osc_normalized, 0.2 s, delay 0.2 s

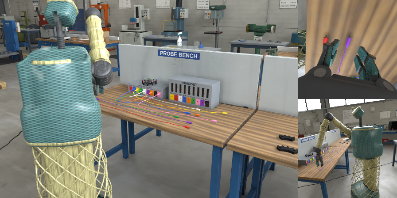R 708 -134 69, 6 7 -100, 74 -67 0, 56. Base. Camera -1618 -339 774, 94 -10 -32, -11 -99 -2

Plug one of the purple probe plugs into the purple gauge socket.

[-0.019, -0.012, -0.135, 0.000, -0.001, -0.008, 0.57, 0.000, 0.000, 0.000]
